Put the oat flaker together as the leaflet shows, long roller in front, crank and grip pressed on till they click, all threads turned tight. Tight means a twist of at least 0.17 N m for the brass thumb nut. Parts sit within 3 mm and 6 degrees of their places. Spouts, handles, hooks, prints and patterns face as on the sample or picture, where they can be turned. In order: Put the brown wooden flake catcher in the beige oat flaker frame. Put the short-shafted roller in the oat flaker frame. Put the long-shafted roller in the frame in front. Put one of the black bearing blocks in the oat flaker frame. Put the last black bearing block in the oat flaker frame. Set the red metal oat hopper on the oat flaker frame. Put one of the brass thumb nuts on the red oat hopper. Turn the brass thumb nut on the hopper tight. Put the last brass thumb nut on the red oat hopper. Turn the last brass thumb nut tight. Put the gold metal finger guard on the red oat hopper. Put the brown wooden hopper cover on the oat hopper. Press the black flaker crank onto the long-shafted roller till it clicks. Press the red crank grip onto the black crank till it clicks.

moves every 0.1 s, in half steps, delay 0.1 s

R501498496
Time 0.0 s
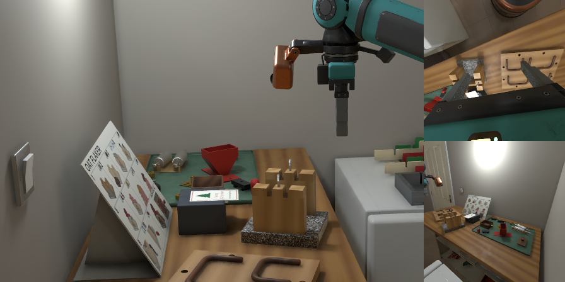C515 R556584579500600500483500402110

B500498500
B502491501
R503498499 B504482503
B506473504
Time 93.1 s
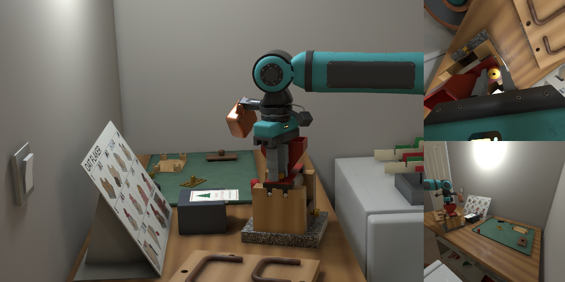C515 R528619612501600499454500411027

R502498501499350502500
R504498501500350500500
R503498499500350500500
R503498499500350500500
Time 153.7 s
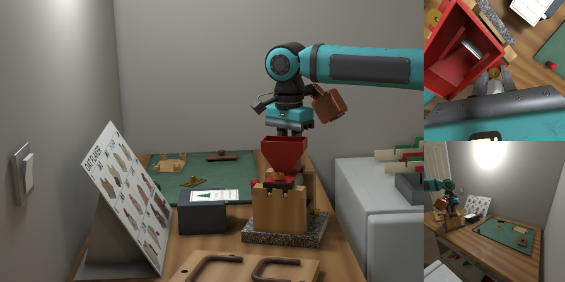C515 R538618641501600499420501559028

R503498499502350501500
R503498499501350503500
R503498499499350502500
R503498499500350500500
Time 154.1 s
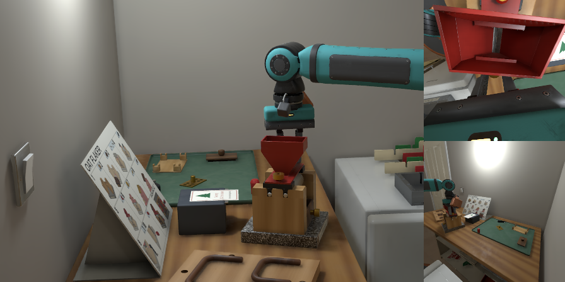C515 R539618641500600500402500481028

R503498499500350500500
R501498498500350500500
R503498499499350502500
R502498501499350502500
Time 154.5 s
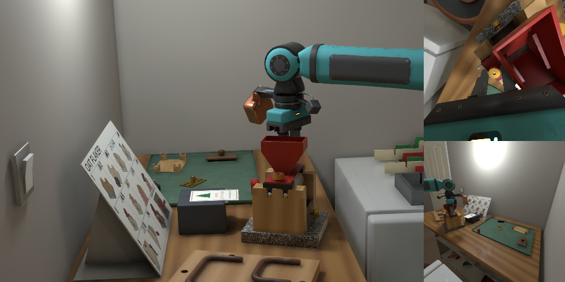C515 R538618641501600500448501414028

R502498501499350502500
R503498499500358500500
R503498499500396500500
R503498499500440500500
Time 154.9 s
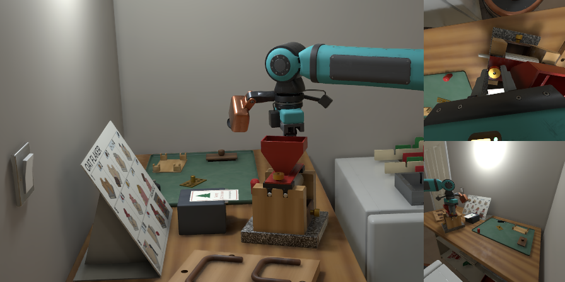C515 R538618641500600500523500403028

hold
hold
hold
hold
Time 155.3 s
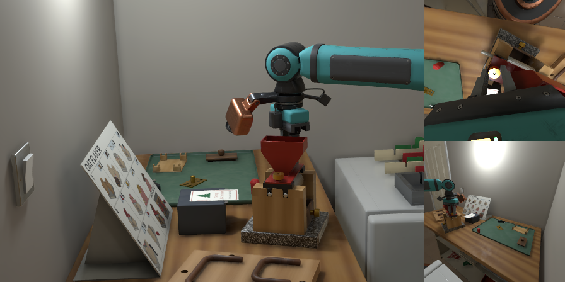C515 R538618641500600500533500406028

hold
R503498499500500500488
hold
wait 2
R503498499500526500500
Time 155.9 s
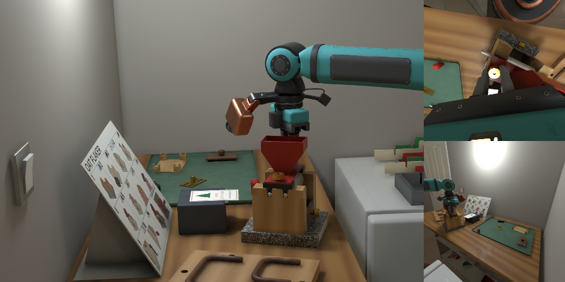C515 R539618641500600500533500406023

R503498499500570500500
R503498499500610500500
R503498499500636500500
R503498499500646500500
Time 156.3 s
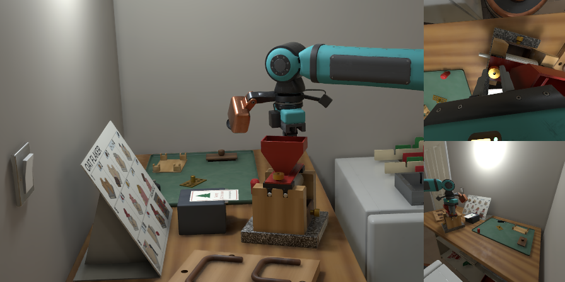C515 R539618641500600500495500400023

R503498499500648500500
R503498499500650500500
R503498499500650500500
R503498499500650500500
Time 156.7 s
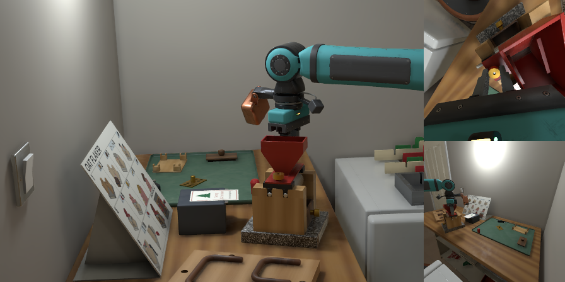C515 R539618641500600500424500435023

R503498499500650500500
R503498499500650500500
R503498499500650500500
R503498499500650500500
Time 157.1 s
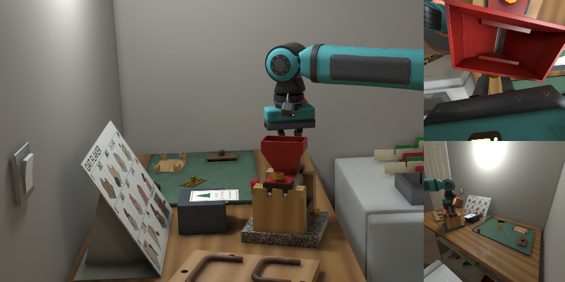C515 R538619641500600500401500513023

R503498499500650500500
R503498499500650500500
R503498499500650500500
R503498499500650500500
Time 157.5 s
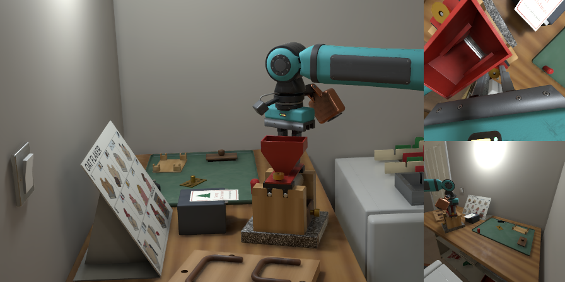C515 R538619641500600500443500582023

R503498499500650500500
R503498499500626500500
R503498499500582500500
R503498499500540500510
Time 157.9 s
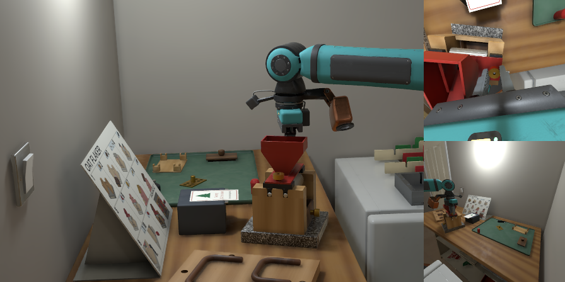C515 R538619641500600500516500599023

R503498499500514500504
hold
hold
R500498500500474500500
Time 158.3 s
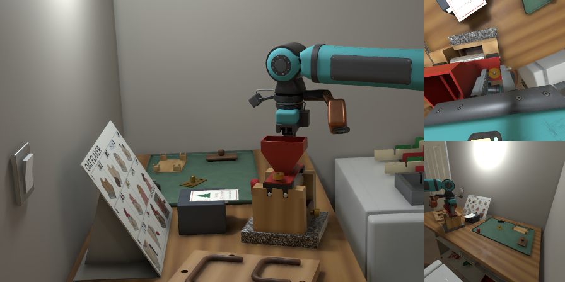C515 R539619641500600500527500596027

R502498501500430500500
R503498499500388500500
R503498499500364500500
R503498499500354500500
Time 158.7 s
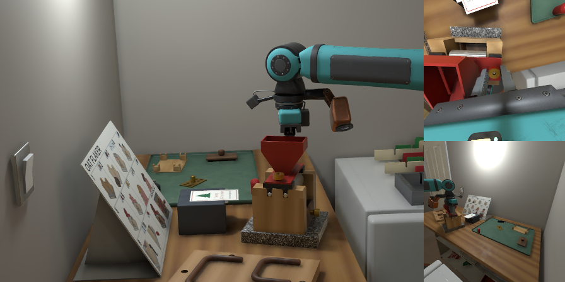C515 R539619641500600500489500599027

R503498499500352500500
R503498499500350500500
R503498499502350501500
R501498498502350501500
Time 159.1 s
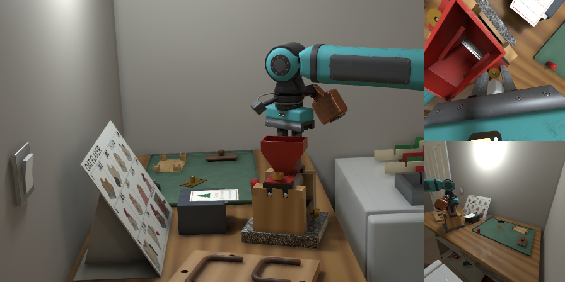C515 R539619641500600499420501559027

R503498499502350501500
R503498499500350500500
R503498499500350500500
R502498501500350500500
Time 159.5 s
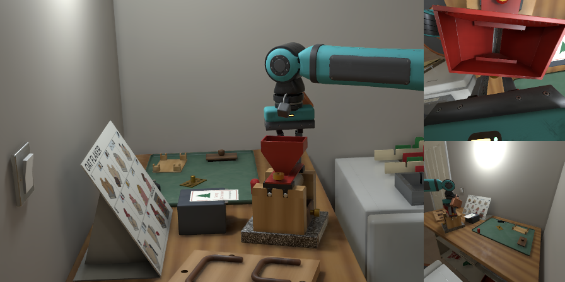C515 R539619641501600500402501481027

R502498501499350502500
R502498501499350502500
R503498499499350502500
R503498499500350500500
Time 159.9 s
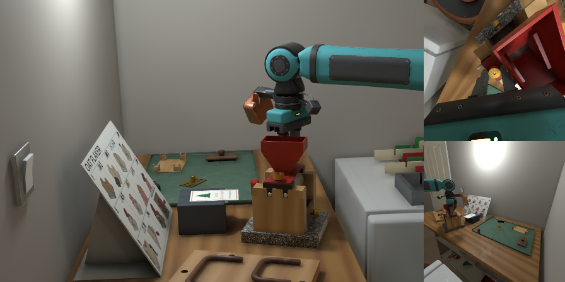C515 R538619642500600500448500414027

R503498499500350500500
R503498499500374500500
R503498499499418502500
hold
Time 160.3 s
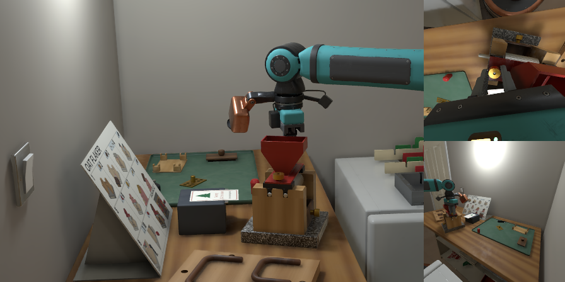C515 R539619641500600501523500403027

hold
hold
hold
R501498498500500500489
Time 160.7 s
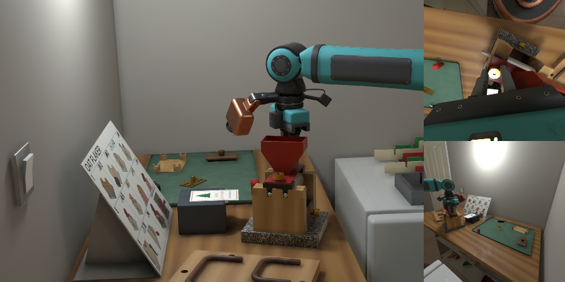C515 R539619641500600500533500406027

hold
hold
hold
R503498499500508500500
R503498499500546500493
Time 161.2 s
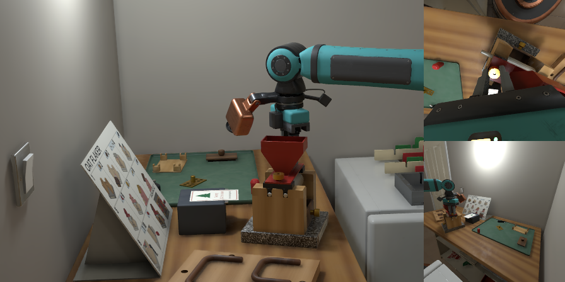C515 R539619641500600500533500406023

R503498499500592500500
R503498499500626500500
R503498499500642500500
R502498501500648500500
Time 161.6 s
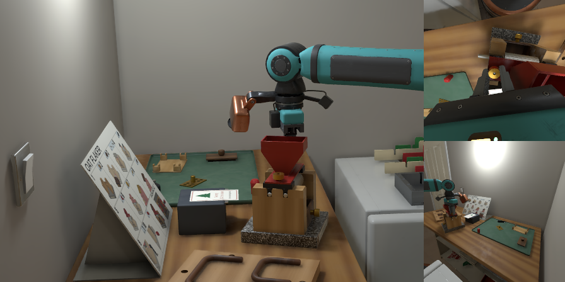C515 R539619641500600500485500401023

R502498501500650500500
R502498501500650500500
R502498501500650500500
R503496499500650500500
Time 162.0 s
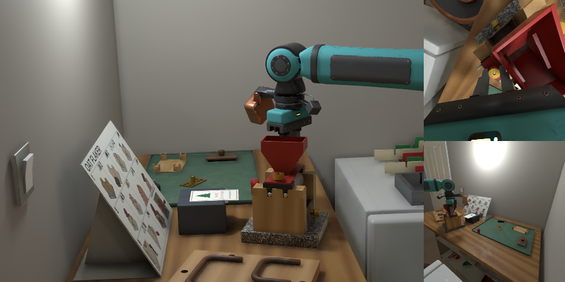C515 R539619641500600500417500444023

R503496499501650498500
R503496499501650498500
R503498499501650498500
R503498499500650500500
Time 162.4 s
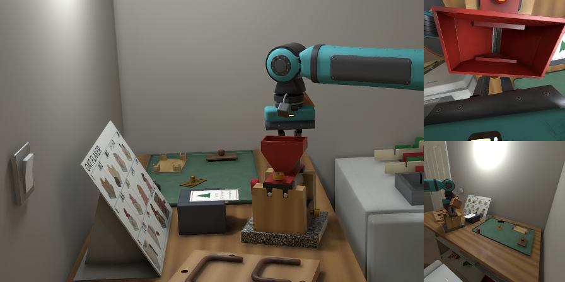C515 R538619641500600500403500523022

R503498499500646500500
R503498499500458500500
hold
hold
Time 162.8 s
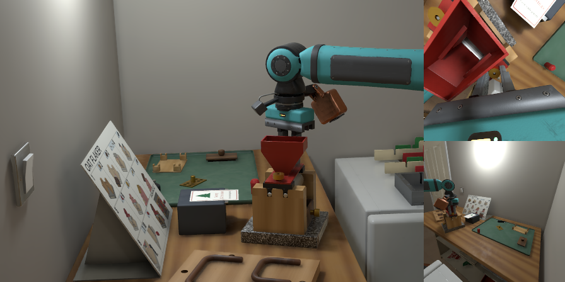C515 R539619641500600500430500571024

R503498499500418500492
hold
R503498499500486500490
hold
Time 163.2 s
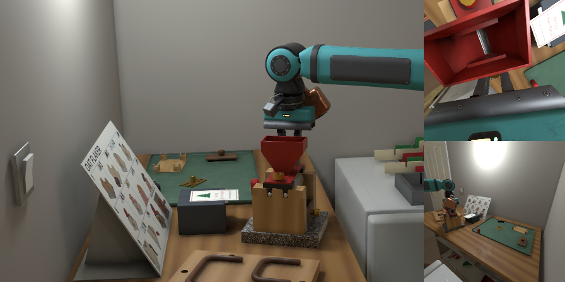C515 R539619641500600500407500536022

R503498499500504500500
R503498499500516500500
R503498499500522500500
hold
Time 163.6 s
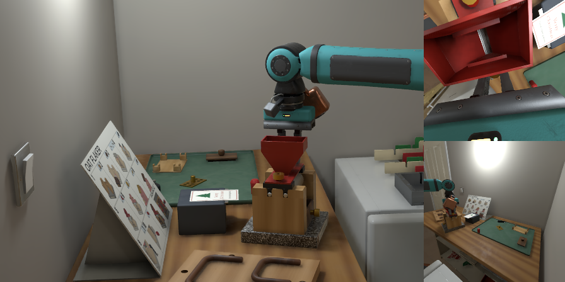C515 R539619641500600500408500539022

hold
hold
hold
hold
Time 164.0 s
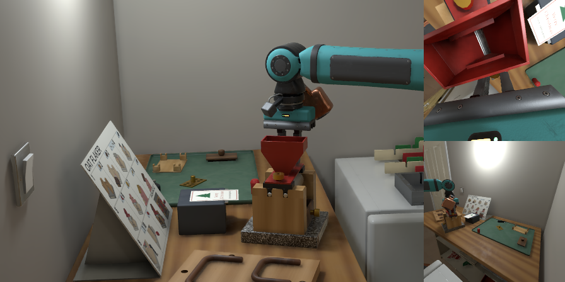C515 R538619641500600500410500543022

R503498499500504500510
R503498499500504500508
hold
hold
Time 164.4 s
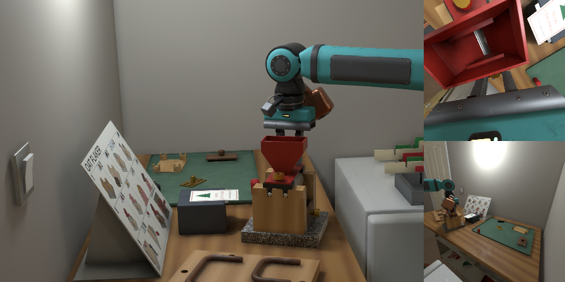C515 R539619641500600500410500545030

hold
hold
R503466499
R499436502500498500500
R493422512500494500500
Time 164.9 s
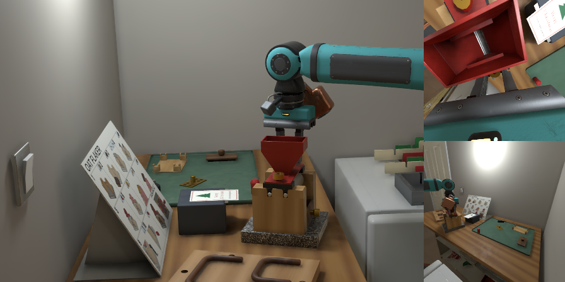C515 R539615641500600500411500545030

R480434529500486500500
R461470555500474500500
R445504577500462500500
R435528593500454500500
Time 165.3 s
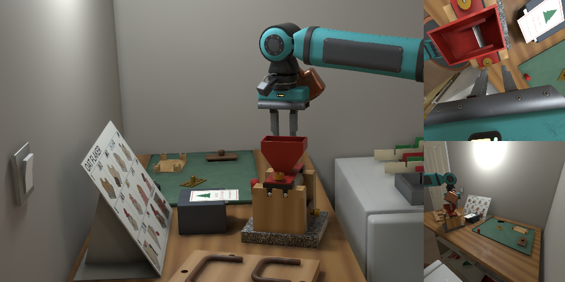C515 R533608648500600500406500534030

R432538600500452500500
R429538603500452500500
R428538605501452503500
R426534604501452503500
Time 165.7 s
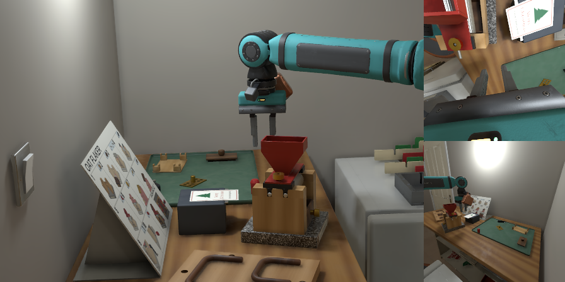C515 R522614665501600499400501507030

R428530605501452503505
R426524604502450501500
R425522606502450501500
R425522606502452501500
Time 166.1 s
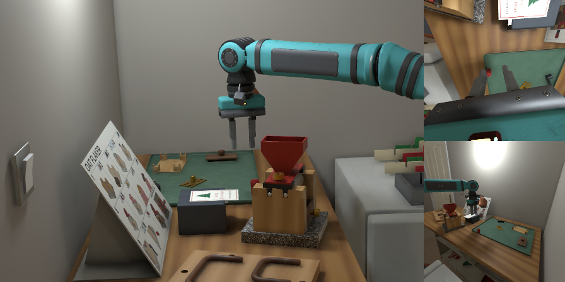C515 R510619682500600500402500480035

R426524604500452500500
R427530602500452500500
R429538601500452500500
R431548597501452503500
